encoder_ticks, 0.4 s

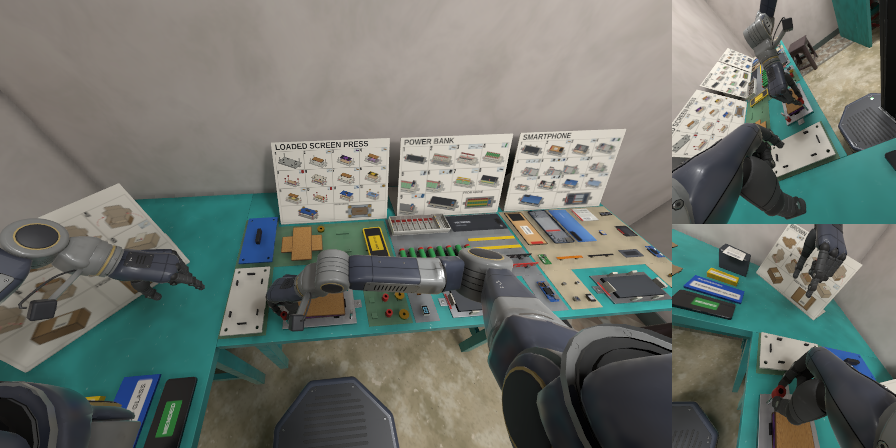R joints 21 55 -97 103 51 -53 23, 324 110 79, -17 9 -98, 42 91 1, 4, tips 15 34 124, 16 61 126, 7 45 63, -10 43 56, -22 42 51. L joints 90 82 -94 96 118 -78 -79, 364 341 170, 0 -1 -100, -18 98 -1, 54, tips 15 0 124, 15 -94 125, 6 -44 74, -10 -40 66, -21 -40 59. Torso joints 611. Base. Camera 111 -5 667, 65 -6 -76, -8 -100 0
2289,2672,945,3216,2630,1445,2307,4,15,34,124,16,61,126,7,45,63,-10,43,56,-22,42,51,3071,2981,984,3136,3392,1161,1154,54,15,0,124,15,-94,125,6,-44,74,-10,-40,66,-21,-40,59,611,0,0,2048

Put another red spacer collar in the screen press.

2300,2633,904,3172,2598,1495,2283,0,16,38,123,16,56,124,7,44,66,-10,42,58,-21,41,53,3071,2982,984,3136,3393,1160,1154,54,15,0,124,15,-94,125,6,-44,74,-10,-40,65,-21,-40,59,611,0,0,2048
